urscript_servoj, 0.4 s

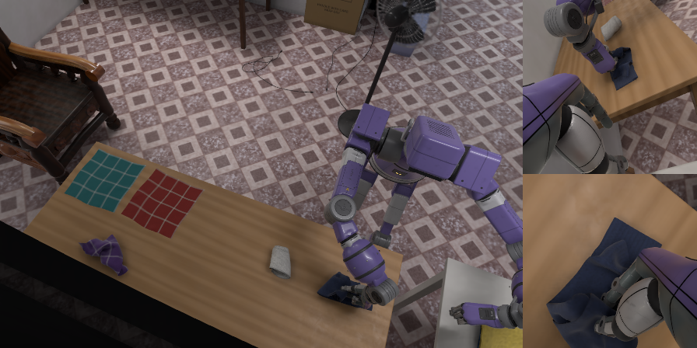R joints 112 2 -97 58 80 -90 -34, 549 -34 842, 2 -77 -64, -2 64 -77, 4, tips 16 32 126, 24 51 126, 6 51 125, -10 43 56. L joints 78 58 -25 88 99 -95 -54, 501 317 972, 1 0 -100, -26 97 0, 24, tips 15 -19 124, 15 -74 125, 7 -43 74, -10 -40 66. Torso joints 386. Base. Camera 964 -211 2184, -47 -21 -86, -43 90 1
servoj([1.9504, 0.0266, -1.7009, 1.0081, 1.3938, -1.5782, -0.5963]) # right
rq_move(243) # right
set_thumb([0.016, 0.032, 0.126]) # right
set_index([0.024, 0.051, 0.126]) # right
set_middle([0.006, 0.051, 0.125]) # right
set_ring([-0.010, 0.043, 0.056]) # right
servoj([1.3687, 1.0175, -0.4358, 1.5344, 1.7210, -1.6630, -0.9387]) # left
rq_move(191) # left
set_thumb([0.015, -0.019, 0.124]) # left
set_index([0.015, -0.074, 0.125]) # left
set_middle([0.007, -0.043, 0.074]) # left
set_ring([-0.010, -0.040, 0.066]) # left
set_torso([0.386])
set_base([0.000, 0.000, 0.0000])

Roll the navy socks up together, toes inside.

servoj([1.9490, 0.0354, -1.7009, 1.0160, 1.3914, -1.5754, -0.5971]) # right
rq_move(255) # right
set_thumb([0.016, 0.049, 0.121]) # right
set_index([0.022, 0.043, 0.123]) # right
set_middle([0.005, 0.045, 0.122]) # right
